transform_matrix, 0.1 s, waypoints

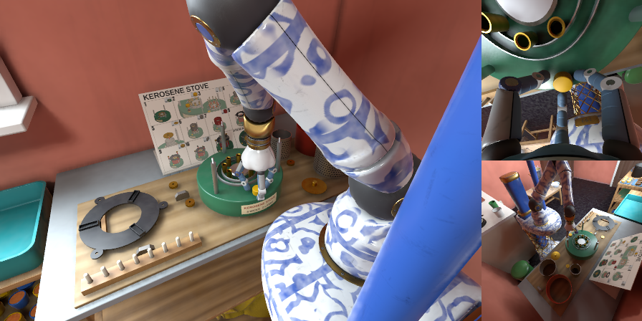R 361 56 875, -1 2 -100, -76 -65 -1, 44, tips 0 -29 146, 27 15 146, -25 16 146. Base. Camera -107 336 1366, 73 -36 -58, -46 -89 -3
matrix: 0.647 -0.762 -0.006 0.361 -0.762 -0.647 0.017 0.056 -0.017 -0.006 -1.000 0.875; gripper: 0.044; thumb: 0.000 -0.029 0.146; index: 0.027 0.015 0.146; middle: -0.025 0.016 0.146
base: 0.000 0.000 0.000

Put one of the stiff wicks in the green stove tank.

matrix: 0.647 -0.762 -0.006 0.359 -0.762 -0.647 0.017 0.061 -0.017 -0.006 -1.000 0.897; gripper: 0.038; thumb: 0.000 -0.024 0.147; index: 0.022 0.013 0.147; middle: -0.021 0.012 0.147
